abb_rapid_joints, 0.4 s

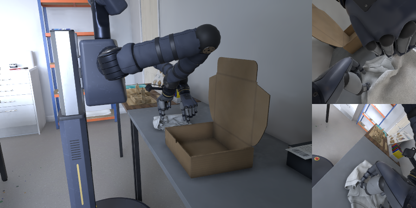R joints 107 28 -130 132 59 -21 29, 310 -8 63, 0 0 -100, 0 100 0, 0, tips 15 40 123, 17 54 124, 7 45 63, -10 43 56, -22 42 51. L joints 86 29 -109 103 96 -36 -23, 439 -11 30, 0 1 -100, 1 100 1, 15, tips 15 -26 124, 15 -68 126, 6 -43 74, -10 -41 66, -21 -39 59. Torso joints 638. Base. Camera -38 -1119 433, 27 93 -25, 96 -28 -4
T_ROB_R: MoveAbsJ [107.2,28.0,-130.3,132.3,59.3,-21.4,28.9], vmax, fine, tool0;
T_ROB_R: g_MoveTo 0.0;
T_ROB_R: Set_thumb [15.2,40.4,123.1];
T_ROB_R: Set_index [16.5,54.2,124.3];
T_ROB_R: Set_middle [6.6,44.7,62.8];
T_ROB_R: Set_ring [-10.0,42.6,55.9];
T_ROB_R: Set_little [-21.9,41.8,50.9];
T_ROB_L: MoveAbsJ [86.0,29.3,-108.8,103.5,95.9,-36.0,-23.5], vmax, fine, tool0;
T_ROB_L: g_MoveTo 15.0;
T_ROB_L: Set_thumb [15.1,-25.6,124.4];
T_ROB_L: Set_index [15.2,-68.0,125.6];
T_ROB_L: Set_middle [5.9,-43.2,73.9];
T_ROB_L: Set_ring [-9.9,-40.5,65.7];
T_ROB_L: Set_little [-21.2,-39.2,59.4];
Set_torso [637.5];
Set_base [0.0,0.0,0.0];

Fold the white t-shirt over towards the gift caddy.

T_ROB_R: MoveAbsJ [107.2,28.0,-130.3,132.3,59.3,-21.4,28.8], vmax, fine, tool0;
T_ROB_R: Set_thumb [19.3,71.2,107.1];
T_ROB_R: Set_index [22.5,25.3,108.0];
T_ROB_R: Set_middle [6.6,44.7,62.6];
T_ROB_R: Set_ring [-10.5,42.1,56.4];
T_ROB_R: Set_little [-21.5,41.8,50.9];
T_ROB_L: MoveAbsJ [85.6,29.4,-108.2,103.1,96.8,-35.9,-24.5], vmax, fine, tool0;
T_ROB_L: g_MoveTo 0.0;
T_ROB_L: Set_thumb [17.3,-52.9,115.3];
T_ROB_L: Set_index [18.9,-40.8,116.2];
T_ROB_L: Set_middle [5.9,-43.2,70.9];
T_ROB_L: Set_ring [-9.9,-40.5,62.7];
T_ROB_L: Set_little [-20.2,-39.2,55.8];
